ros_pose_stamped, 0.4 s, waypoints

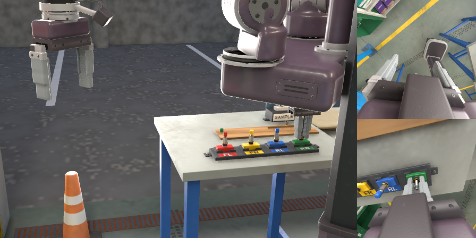R 93 -382 51, -1 0 -100, -71 -70 1, 18. L 323 431 357, 0 0 -100, 0 -100 0, 94. Base. Camera -262 970 562, 50 -80 -33, -85 -53 1
right_pose: {position: {x: 0.0929, y: -0.3820, z: 0.0505}, orientation: {x: 0.922, y: -0.388, z: -0.005, w: 0.002}}
right_gripper: {position: 0.0178}
left_pose: {position: {x: 0.3228, y: 0.4314, z: 0.3574}, orientation: {x: -1.000, y: 0.000, z: 0.001, w: 0.000}}
left_gripper: {position: 0.0940}
base: {forward: 0.0000, left: 0.0000, turn_left: 0.000}

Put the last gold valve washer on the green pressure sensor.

right_pose: {position: {x: 0.0927, y: -0.3816, z: 0.0508}, orientation: {x: 0.922, y: -0.388, z: -0.005, w: 0.003}}
right_gripper: {position: 0.0328}
left_pose: {position: {x: 0.3228, y: 0.4317, z: 0.3573}, orientation: {x: -1.000, y: 0.000, z: 0.000, w: 0.000}}
base: {forward: -0.0001, left: 0.0001, turn_left: 0.000}
